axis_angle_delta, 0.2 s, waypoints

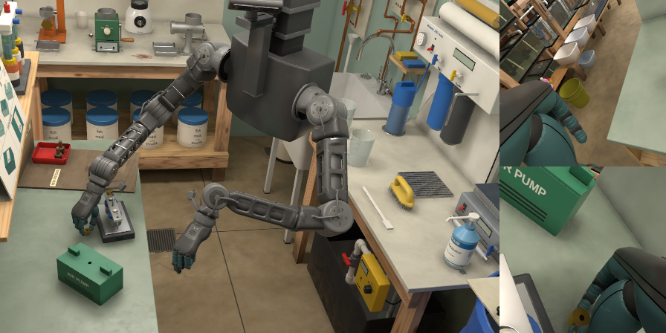R 564 -265 20, 0 -1 -100, 98 20 -1, 8, tips 15 30 124, 15 63 125, 6 44 70, -10 40 62. L 553 202 188, 1 1 -100, -98 -18 -1, 16, tips 15 -25 124, 15 -69 126, 7 -43 74, -10 -40 66. Base. Camera 1422 1078 1342, -66 -52 -54, -68 73 12

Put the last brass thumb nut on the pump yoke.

right position: -0.1 0.2 1.4; rotation: 0.00 0.00 1.00 3.2; gripper: 0.0; thumb: 0.1 1.6 -0.5; index: 0.2 -1.4 -0.5; middle: 0.0 0.0 -0.3; ring: 0.0 0.0 -0.3
left position: 0.0 0.0 0.0; gripper: 1.5; thumb: 0.0 0.0 0.0; index: 0.0 0.0 0.0; middle: -0.1 0.0 0.0; ring: 0.0 0.0 0.0
base: 0.0 0.0 0.0
